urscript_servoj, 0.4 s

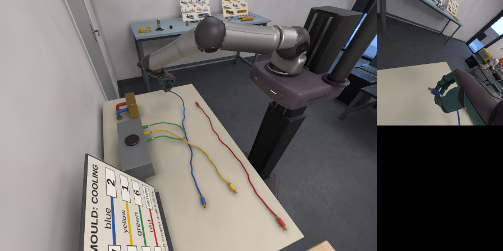R joints 3 79 -50 65 19 64 106, 497 -349 86, 0 1 -100, -78 -62 -1, 8, tips 15 37 123, 23 61 125, 6 59 124, -10 42 56, -22 42 50. Torso joints 867. Base. Camera 673 516 648, -24 -67 -70, -94 35 -1
servoj([0.0460, 1.3833, -0.8744, 1.1406, 0.3301, 1.1208, 1.8422])
rq_move(234)
set_thumb([0.015, 0.037, 0.123])
set_index([0.023, 0.061, 0.125])
set_middle([0.006, 0.059, 0.124])
set_ring([-0.010, 0.042, 0.056])
set_little([-0.022, 0.042, 0.050])
set_torso([0.867])
set_base([0.000, 0.000, 0.0000])

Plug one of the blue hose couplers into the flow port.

servoj([-0.0699, 1.3158, -0.8476, 1.3250, 0.2549, 0.8358, 1.6290])
rq_move(255)
set_thumb([0.017, 0.053, 0.117])
set_index([0.022, 0.051, 0.122])
set_middle([0.006, 0.052, 0.121])
set_ring([-0.010, 0.042, 0.057])
set_little([-0.021, 0.042, 0.050])
